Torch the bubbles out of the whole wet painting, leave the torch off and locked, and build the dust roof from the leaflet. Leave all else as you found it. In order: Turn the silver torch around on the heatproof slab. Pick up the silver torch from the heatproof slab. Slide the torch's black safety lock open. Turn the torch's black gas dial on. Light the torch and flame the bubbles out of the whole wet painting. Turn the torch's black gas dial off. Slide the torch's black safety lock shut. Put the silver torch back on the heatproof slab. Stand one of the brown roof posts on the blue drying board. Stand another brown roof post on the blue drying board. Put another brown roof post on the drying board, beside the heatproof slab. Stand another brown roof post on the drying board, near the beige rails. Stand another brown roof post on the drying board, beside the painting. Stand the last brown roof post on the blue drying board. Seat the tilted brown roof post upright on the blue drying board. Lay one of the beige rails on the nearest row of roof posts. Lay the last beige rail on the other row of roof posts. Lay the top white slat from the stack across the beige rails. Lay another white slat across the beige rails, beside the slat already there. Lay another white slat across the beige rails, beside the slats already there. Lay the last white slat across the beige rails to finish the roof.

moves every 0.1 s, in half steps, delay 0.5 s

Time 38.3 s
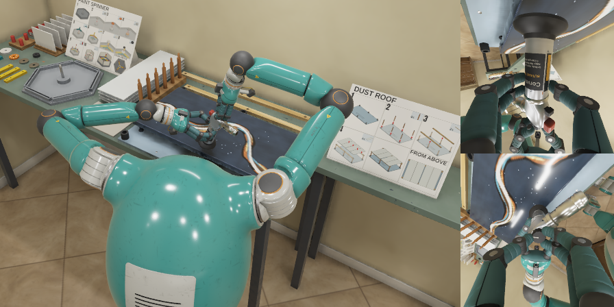C540 R507715557474593525520531407011t500486645i512515646m488512646e589676513 L499736560593536509501475597032t500524645i512475646m488475646e372718537

R500500502t500497500i500502499m500505500
R498498504t500496500i500503500m500505500
R496498504t500488500i500511500m500515500
R496498504t500483500i500516500m500523500
R496498504i500513500m500521500
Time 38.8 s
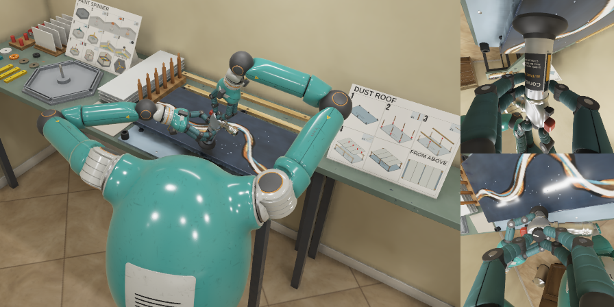C540 R506715556474593526568537437013t500485645i512518647m488512646e588678514 L499736560593537508501475597032t500524645i512475646m488476646e372718537

R494498505495500494500i500507500m500509500
R493500507489500489500m500501500
R491504507482500482500m500497500
R491506507478500476500t500499500
R491506509477500472500
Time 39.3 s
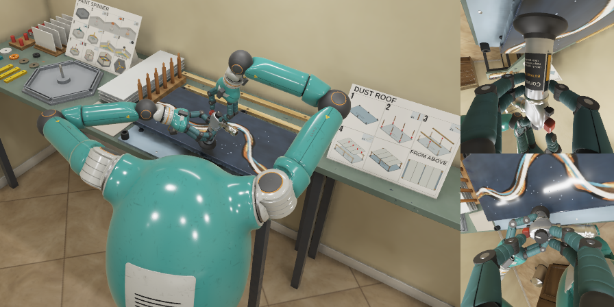C540 R506714557474593526569537437043t500471645i512530647m488531646e588678514 L499736560593537508501475597032t500524645i512475646m488475646e372718537

R491508507477500472500t500502500i500497500m500497500
R492508505480500476500t500506500i500496500m500496500
R496506502484500481500t500503500i500497500m500497500
R500504500491500489500t500510500i500490500m500490500
Rt500505499i500495499m500496500
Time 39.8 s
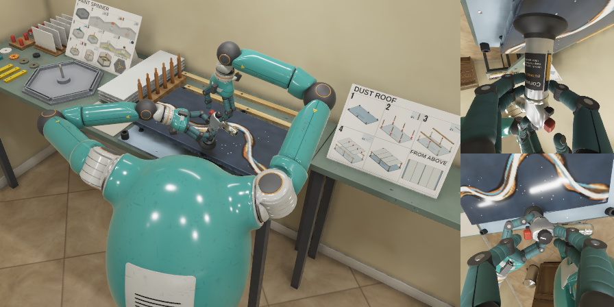C540 R504715559488599511573516434052t500465645i512534647m488534646e577675520 L499736560593537508501475597032t500524645i512475646m488475646e372718537

Rt500517495i500487497m500488497
Rt500528489i500479493m500481494
Rt500531487i500477492m500478493
Rt500530487i500475491m500477492
Ri500475492m500477493
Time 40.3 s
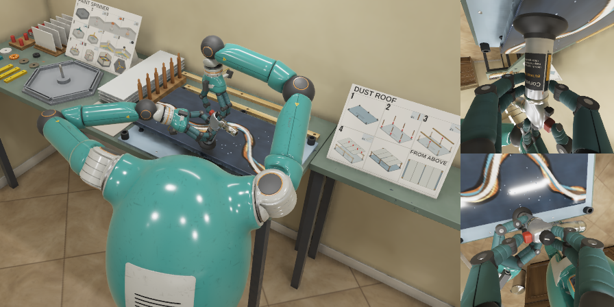C540 R503717560505600497574494433042t500470646i512529647m488529647e563674525 L499736560593537508501475597032t500524645i512475646m488475646e372718537

Rt500521492i500481494m500483495
Rt500507498i500494499m500495499
Rt500499500i500501500m500501500
Rt500498500i500502500m500503500
Rt500499499i500502499m500502499
Rt500499499i500502499m500502499
Rt500496501i500503500m500504500
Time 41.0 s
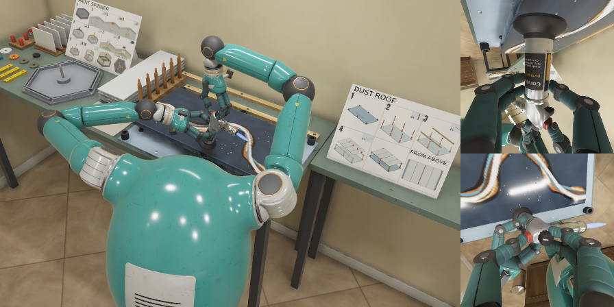C540 R503717559505600497574494433031t500476644i512525646m488524645e563674525 L499736560593536508501475597032t500525645i512475646m488476646e372718537

Rt500495501i500504500m500504500
Rt500495502m500504501
R502498498502500502500t500496502i500501501m500502501
R504494498505500508500t500499501m500500501
R505486493512500515500t500501500i500499500
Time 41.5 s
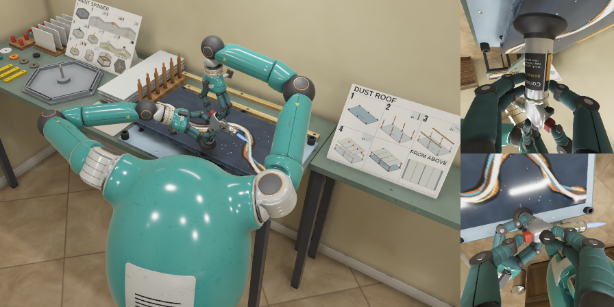C540 R503717560505600497574495433042t500471644i512530646m488529646e563674525 L499736560593537508501475597032t500524645i512475646m488476646e372718537

R509480491518500520500i500499500
R515472488522500524500
R517468484523500526500
R517462484522500524500e566494459
R517464484518500522500
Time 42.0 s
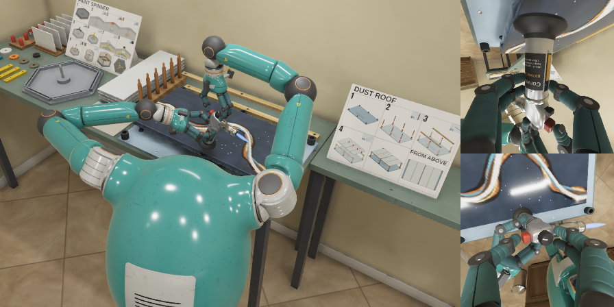C540 R504716559503600499574497433052t500464646i512534647m488534647e565674524 L499736560593536508501475597032t500525645i512475646m488476646e372718537

R513472489514500517500
R507484493507500509500
R502492498502500504500
hold
R500500500500500500500
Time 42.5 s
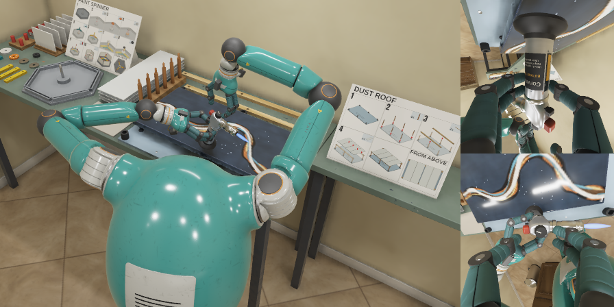C540 R506710557484597517572523435050t500466646i512533647m488533647e582673516 L499736560593536508501475597032t500525645i512475646m488476646e372718537

hold
hold
hold
hold
R510494499t500505500i500495500m500495500
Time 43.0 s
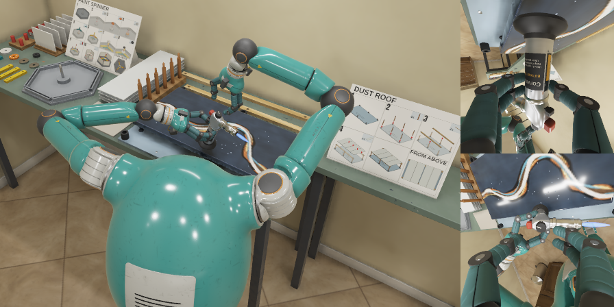C540 R508704555474593525569537437050t500466646i512533647m488533647e588673511 L499736560593536508501475597032t500525645i512475646m488476646e372718537

R524484500
R548470497t500505500i500495500m500495500
R568460495500504500500t500505500i500495500m500494500 L500498502
R587464489500512498500t500504499i500497499m500497499 L501494510502502502500
R599478482501520494500t500513496i500490497m500490497 L503490526509504505500
R604492476501528492500t500504499i500497499m500497499 L503482550515508513500
R604504474499534492500t500509498i500493499m500492499e549500431 L505472572520512516500
R602512472499536492500t500496502i500503502m500503502e545500429 L507464588524516520500
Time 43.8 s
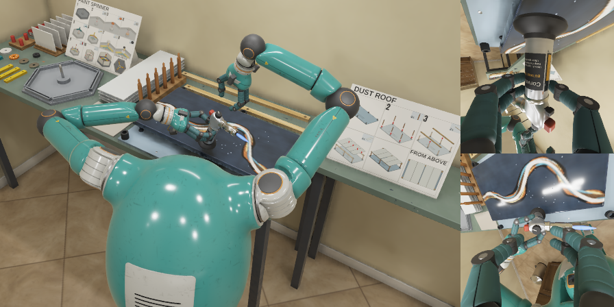C540 R516699554474593525569537437041t500470646i512528647m488528647e591673508 L499736560593536508501475597032t500525645i512475646m488476646e372718537

R602512470501538492500e541504428 L506462598528518521500
R602512470501538492500t500494502e537506426 L506458600528518521500
R602514470499538492500m500502500 L508462598528516523500
R602512470499538490500 L509462596530516523500
R602510472501536490500 L512462585532516523500
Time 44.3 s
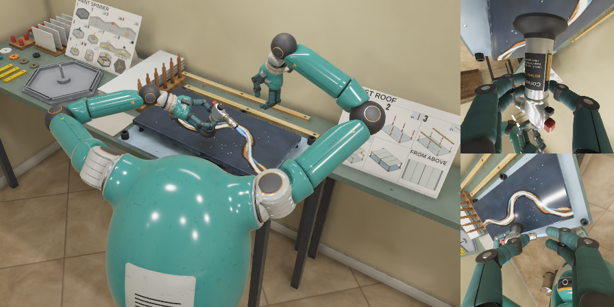C540 R543696549485594531553534422022t500481644i512520645m488520645e605672492 L499732573589545506511464593032t500524645i512475646m488476646e377717542

R602512472501536492500 L520466558530514521500
R602512472501538492500 L529468525530510521500
R594510473501534492500 L540474482532508519500
R584510476499530492500 L549478447530506517500
R561506482499524494500 L553482424527506513500
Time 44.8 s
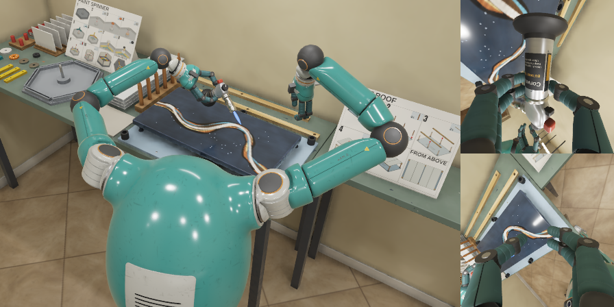C540 R568699541502594534528532409032t500475646i512524647m488524647e614674473 L501723597580559506534447578032t500524645i512475646m488476646e396710553

R535504491500514496500 L554484412525504512500
R516502496500506498500 L553488408525504510500
L554486410523504510500
L550488417521504510500
L545488423519504510500
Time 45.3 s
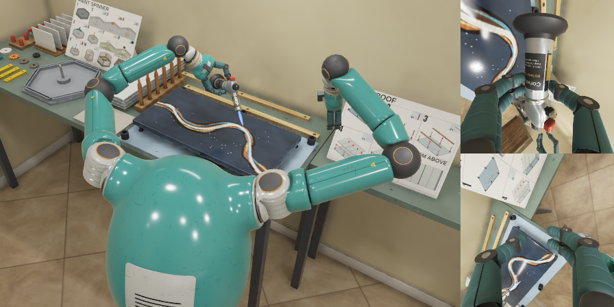C540 R597703533520593530498531405032t500475646i512524647m488524647e618678457 L511715598568571518553435555032t500524645i512475646m488476646e408700557

L531492447513502507500
L519494468508502503500
L509498485
hold
hold
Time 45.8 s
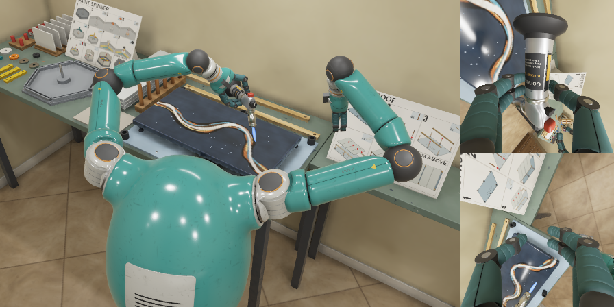C540 R600703532522593529494531405032t500475646i512524647m488524647e619678455 L526712574562572531562431537032t500524645i512475646m488476646e416690557

hold
L504510496
L507524489500500502500
L514546481
L518560476
L512556481
